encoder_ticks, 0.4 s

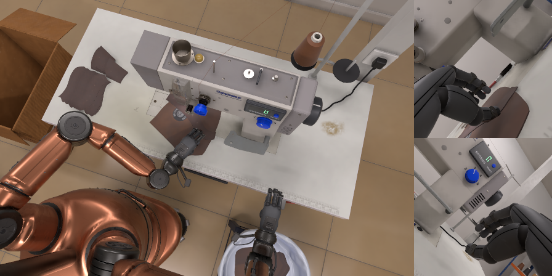R joints 83 35 10 113 -81 -75 10, 344 -526 874, 77 1 -64, 64 1 77, 22, tips 13 22 105, 18 57 105, 3 56 105, -11 57 102. L joints -2 101 47 99 -5 -86 -69, 472 -245 791, 65 -24 -73, -68 24 -69, 23, tips 12 -21 105, 17 -57 105, 4 -57 106, -11 -57 102. Torso joints 47. Camera 226 -362 1801, 25 9 -97, 31 -95 -1
2992,2448,2158,3339,1126,1192,2162,22,13,22,105,18,57,105,3,56,105,-11,57,102,2021,3194,2577,3174,1992,1069,1264,23,12,-21,105,17,-57,105,4,-57,106,-11,-57,102,47

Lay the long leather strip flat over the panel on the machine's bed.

2992,2449,2158,3339,1126,1192,2161,22,13,21,105,18,57,105,3,57,105,-10,57,102,2109,3110,2534,3407,1926,989,1269,23,12,-22,105,18,-57,105,4,-57,106,-11,-57,102,47
